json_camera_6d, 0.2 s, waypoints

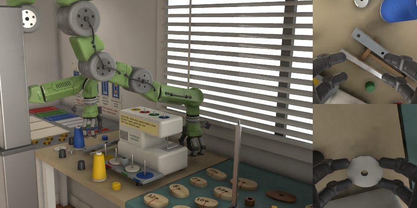R 155 222 1611, 0 97 22, 44 20 -87, 41, tips 18 -29 131, 18 28 132, -18 28 132, -18 -29 132. L -292 143 1703, 4 96 26, 13 -26 96, 56, tips 19 36 136, 18 -36 136, -18 -36 136, -18 36 136. Base. Camera 606, 1 -98 -22
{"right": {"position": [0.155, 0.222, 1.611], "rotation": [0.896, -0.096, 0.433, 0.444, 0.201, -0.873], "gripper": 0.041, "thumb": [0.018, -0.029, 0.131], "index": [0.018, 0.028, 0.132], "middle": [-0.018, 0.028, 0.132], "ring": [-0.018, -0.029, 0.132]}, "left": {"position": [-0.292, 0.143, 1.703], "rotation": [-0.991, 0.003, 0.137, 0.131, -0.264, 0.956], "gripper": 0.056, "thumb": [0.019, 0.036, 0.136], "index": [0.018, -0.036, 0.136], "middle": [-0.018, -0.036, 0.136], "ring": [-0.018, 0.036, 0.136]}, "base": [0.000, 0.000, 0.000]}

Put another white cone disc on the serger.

{"right": {"position": [0.170, 0.203, 1.579], "rotation": [0.966, -0.064, 0.250, 0.258, 0.224, -0.940], "gripper": 0.027, "thumb": [0.018, -0.027, 0.130], "index": [0.018, 0.024, 0.131], "middle": [-0.018, 0.024, 0.131], "ring": [-0.018, -0.023, 0.130]}, "left": {"position": [-0.292, 0.143, 1.704], "rotation": [-0.991, 0.003, 0.137, 0.131, -0.264, 0.956], "gripper": 0.056, "thumb": [0.019, 0.036, 0.136], "index": [0.018, -0.037, 0.136], "middle": [-0.018, -0.036, 0.136], "ring": [-0.018, 0.037, 0.136]}, "base": [0.000, 0.000, 0.000]}
